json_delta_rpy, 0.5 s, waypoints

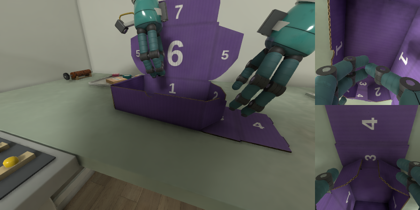R 461 -95 869, 19 34 -92, -97 21 -12, 90, tips 0 -54 146, 12 53 147, -12 53 147. L 493 90 903, -4 -20 -98, 100 -8 -3, 0, tips 0 5 142, 12 -6 145, -12 -6 145. Base. Head 13 25. Camera 187 21 954, 88 20 -42, 23 -97 0

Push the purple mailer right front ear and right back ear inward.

{"right": {"position": {"x": 3.6, "y": 11.1, "z": -6.0}, "rotation": {"roll": -0.4, "pitch": 0.3, "yaw": 0.0}, "thumb": {"thumb_x": 0.0, "thumb_y": -0.2, "thumb_z": 0.0}, "index": {"index_x": 0.0, "index_y": 0.2, "index_z": 0.1}, "middle": {"middle_x": 0.0, "middle_y": 0.0, "middle_z": 0.1}}, "left": {"position": {"x": 0.0, "y": 0.0, "z": -45.0}, "thumb": {"thumb_x": 0.0, "thumb_y": 3.1, "thumb_z": 2.6}, "index": {"index_x": 0.0, "index_y": -2.3, "index_z": 1.6}, "middle": {"middle_x": 0.0, "middle_y": -2.3, "middle_z": 1.6}}, "base": {"forward": 0.5, "left": 0.3, "turn_left": 0.0}}
